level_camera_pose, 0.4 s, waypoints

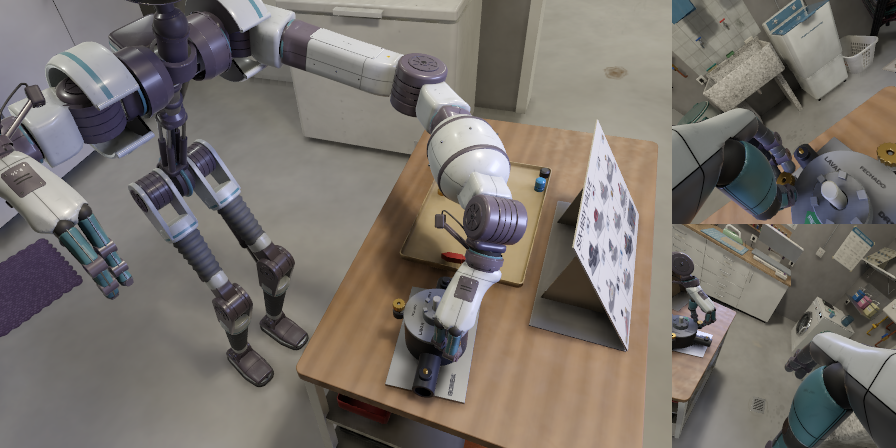R -408 501 492, 0 100 0, 77 0 -64, 119, tips 21 -14 152, 30 130 154, 6 130 155. L 122 874 559, 0 100 0, 50 0 87, 15, tips 23 -40 153, 34 -75 155, 9 -76 154. Base. Camera 1795, -8 69 72, 99 12 0
R398625373500600500577500436119t500500500i500500500m500500500 L531719390500600500550500587015t500500500i500500500m500500500 B500500500

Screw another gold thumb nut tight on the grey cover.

L530718389500600500587500550000t501472489i497515494m499511495
